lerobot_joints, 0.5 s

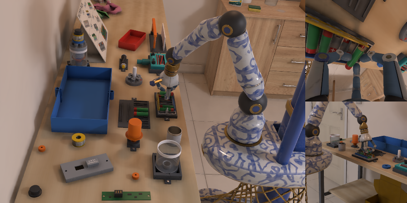R joints 1 20 -35 124 -8 28 63, 372 -269 48, 1 -32 -95, 0 -95 32, 21, tips 0 -20 132, 14 10 131, -15 10 131. Torso joints 445. Base. Camera 574 1213 994, -8 -83 -56, -100 3 9
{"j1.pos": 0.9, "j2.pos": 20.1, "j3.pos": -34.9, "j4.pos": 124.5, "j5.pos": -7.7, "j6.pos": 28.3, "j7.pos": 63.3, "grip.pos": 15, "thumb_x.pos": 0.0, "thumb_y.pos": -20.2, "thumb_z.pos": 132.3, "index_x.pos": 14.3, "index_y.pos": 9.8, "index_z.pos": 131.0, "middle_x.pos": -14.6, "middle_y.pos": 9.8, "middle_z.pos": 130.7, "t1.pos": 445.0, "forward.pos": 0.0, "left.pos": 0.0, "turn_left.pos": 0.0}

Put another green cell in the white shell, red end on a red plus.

{"j1.pos": -1.4, "j2.pos": 21.7, "j3.pos": -35.9, "j4.pos": 124.3, "j5.pos": -9.6, "j6.pos": 28.1, "j7.pos": 65.2, "grip.pos": 4, "thumb_x.pos": 0.0, "thumb_y.pos": -17.5, "thumb_z.pos": 131.0, "index_x.pos": 12.7, "index_y.pos": 7.3, "index_z.pos": 129.4, "middle_x.pos": -14.1, "middle_y.pos": 7.7, "middle_z.pos": 130.3, "t1.pos": 445.0, "forward.pos": 0.0, "left.pos": 0.1, "turn_left.pos": 0.0}
